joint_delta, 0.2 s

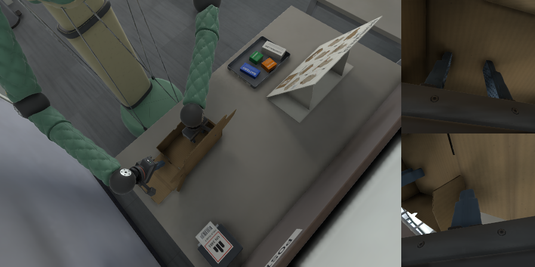R joints -2 25 0 92 64 -86 5, 608 -343 33, 6 64 -77, -7 -77 -64, 0. L joints 38 9 -73 78 39 -84 59, 653 -146 15, 0 0 -100, -9 -100 0, 50. Torso joints 925. Base. Camera 941 -374 929, -29 25 -93, 80 59 -9

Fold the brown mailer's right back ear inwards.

R523508502497507485512500 L498498498492498506498501 B500500500
